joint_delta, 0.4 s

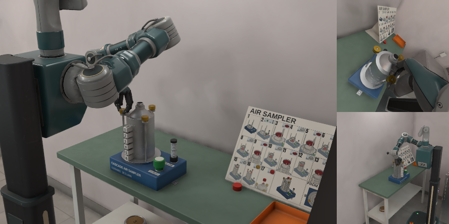R joints 109 4 -109 105 -71 105 8, 389 28 257, 0 0 -100, -4 -100 0, 18, tips 17 32 123, 23 65 125, 5 65 124, -10 41 57, -22 41 52. Torso joints 723. Base. Camera -692 -896 772, 78 51 -35, 55 -84 -1

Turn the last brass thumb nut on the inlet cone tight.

R471541491391691453804485t501534483i498482494m500484492r499503498l500501499 B500500500
